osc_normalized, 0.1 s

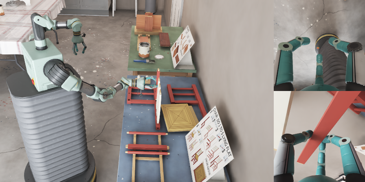R 754 -187 173, 82 -57 0, 57 82 0, 19, tips 0 -25 146, 6 12 141, -6 12 140. L 403 440 253, 0 0 -100, 86 -50 0, 53, tips 0 34 147, 30 -17 146, -30 -17 146. Base. Camera -293 -1542 1244, 45 70 -56, 85 -53 2

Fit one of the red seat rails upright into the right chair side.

[0.000, 0.000, 0.000, 0.000, 0.000, 0.000, 0.94, 0.000, 0.000, 0.000, 0.000, 0.000, 0.000, 0.000, 0.000, 0.000, 0.000, 0.000, 0.000, 0.000, 0.000, 0.000, 0.25, 0.000, 0.000, 0.000, 0.000, 0.000, 0.000, 0.000, 0.000, 0.000, 0.000, 0.000, 0.000]
